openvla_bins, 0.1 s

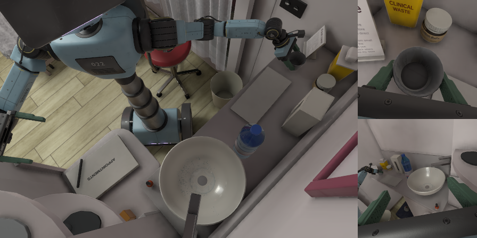R -406 58 654, 98 16 14, -11 94 -32, 110. L 546 -274 1097, 69 53 49, -48 84 -23, 77. Camera 1134, -12 -33 -94

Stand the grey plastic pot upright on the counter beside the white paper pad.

128 128 128 128 128 128 255 131 130 133 128 128 128 168
